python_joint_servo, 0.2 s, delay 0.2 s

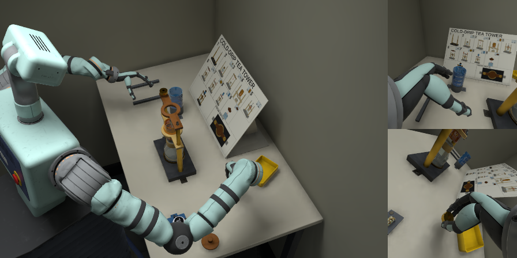R joints 30 45 0 84 108 -102 -24, 515 -342 829, 1 0 -100, 45 90 0, 20, tips 13 21 104, 18 53 106, 3 54 105. L joints 35 67 -38 123 50 -42 107, 500 155 920, 14 -76 -64, -98 -18 0, 81, tips 13 9 103, 17 -88 105, 3 -88 105. Torso joints 222. Base. Camera -100 -882 2012, 43 51 -75, 76 -65 -1
right.servo_j([0.527, 0.787, -0.004, 1.465, 1.876, -1.783, -0.425])
right.gripper.move(0.020)
right.move_thumb(0.013, 0.021, 0.104)
right.move_index(0.018, 0.053, 0.106)
right.move_middle(0.003, 0.054, 0.105)
left.servo_j([0.605, 1.173, -0.659, 2.142, 0.878, -0.738, 1.873])
left.gripper.move(0.081)
left.move_thumb(0.013, 0.009, 0.103)
left.move_index(0.017, -0.088, 0.105)
left.move_middle(0.003, -0.088, 0.105)
torso.move(0.222)
base.move(0.000, 0.000, 0.000)

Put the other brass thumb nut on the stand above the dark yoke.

right.servo_j([0.520, 0.791, -0.012, 1.491, 1.876, -1.779, -0.391])
right.gripper.move(0.005)
right.move_thumb(0.016, 0.042, 0.098)
right.move_index(0.017, 0.039, 0.101)
right.move_middle(0.004, 0.048, 0.102)
